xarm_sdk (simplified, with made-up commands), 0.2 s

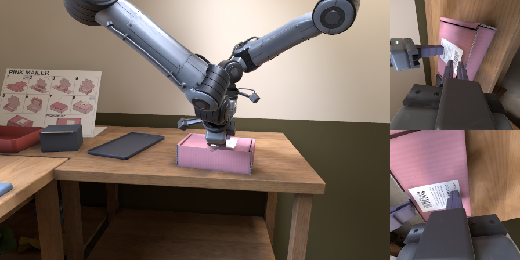R 311 25 883, 0 0 -100, 100 2 0, 0. L 200 20 897, 80 2 -59, -59 -1 -80, 12. Base. Camera -635 -127 1130, 94 26 -24, 27 -96 2
right.set_servo_cartesian([311.5, 25.3, 882.5, 180.0, 0.0, 91.3])
right.set_gripper_position(0)
left.set_servo_cartesian([200.0, 19.6, 896.6, -126.4, 0.1, -88.6])
left.set_gripper_position(111)
base.move(0.0, 0.0, 0.0)

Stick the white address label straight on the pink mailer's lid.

right.set_servo_cartesian([309.2, 25.2, 879.5, 180.0, 0.0, 91.3])
left.set_servo_cartesian([172.4, 24.9, 891.9, -128.6, 0.1, -88.6])
base.move(-0.1, 0.0, 0.0)
